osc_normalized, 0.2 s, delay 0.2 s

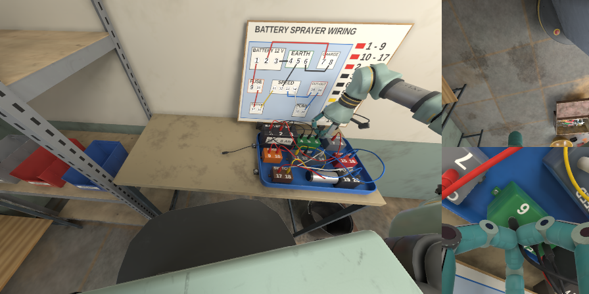R 465 -503 81, 0 16 -99, 0 99 16, 1, tips 0 -7 131, 9 4 133, -8 4 133. L 220 384 326, 0 0 -100, 0 -100 0, 142, tips 0 82 147, 71 -41 147, -71 -41 147. Base. Head -10 50. Camera 99 -12 531, 63 -11 -77, -17 -99 0

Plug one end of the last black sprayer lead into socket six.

[0.000, 0.000, 0.000, 0.000, 0.000, 0.000, 1.00, 0.000, 0.000, 0.000, 0.000, 0.000, 0.000, 0.000, 0.000, 0.000, 0.000, 0.000, 0.000, 0.000, 0.000, 0.000, -1.00, 0.000, 0.000, 0.000, 0.000, 0.000, 0.000, 0.000, 0.000, 0.000, 0.000, 0.000, 0.000, 0.000, 0.000]
